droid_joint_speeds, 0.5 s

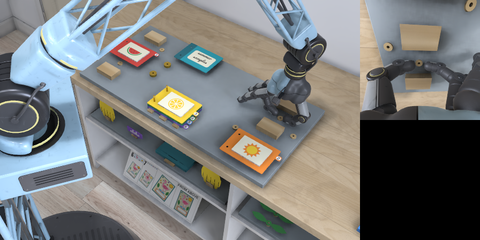R joints 6 49 11 96 -9 39 -113, 749 37 25, -5 4 -100, -53 84 6, 20, tips 0 -23 158, 30 124 157, 0 20 160, -30 125 157. Torso joints 510. Camera 183 -741 973, 21 66 -72, 95 -31 0

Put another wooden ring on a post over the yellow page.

[0.00, 0.02, 0.00, 0.00, 0.00, -0.01, 0.00, 0.96, 0.000, 0.005, 0.000, 0.000, 0.000, 0.000, 0.000, -0.015, 0.000, 0.000, 0.000, 0.000, 0.000]
